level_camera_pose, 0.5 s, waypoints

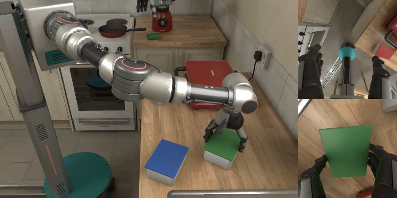R 268 659 667, 0 100 0, -83 0 55, 101, tips 0 -59 145, 23 59 147, 0 59 147, -23 59 147. L -10 399 1381, 0 100 0, 47 0 -88, 126, tips 0 76 145, 23 -74 147, 0 -74 147, -23 -74 147. Base. Camera 719, -1 57 82, 100 1 0
R567665417500600500417500555101t500500500i500500500m500500500r500500500 L498600595500600500547500412126t500500500i500500500m500500500r500500500 B500500500

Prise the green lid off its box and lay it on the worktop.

R567659417500600500417500555085t500531499i500482501m500482501r500482501
